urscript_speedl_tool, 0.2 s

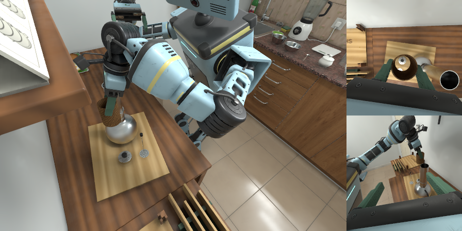R -159 277 723, 26 32 -91, -95 -7 -30, 110. L -184 373 368, -33 93 -19, -32 8 94, 58. Base. Camera 713, 4 75 67, 100 -5 0

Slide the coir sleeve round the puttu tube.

speedl(in_tool([0.000, 0.000, 0.000, 0.00, 0.00, 0.00]), a=5) # right
rq_move(0) # right
speedl(in_tool([0.060, 0.128, -0.188, -0.04, 0.02, 0.33]), a=5) # left
rq_move(146) # left
set_base([0.000, 0.000, 0.00])
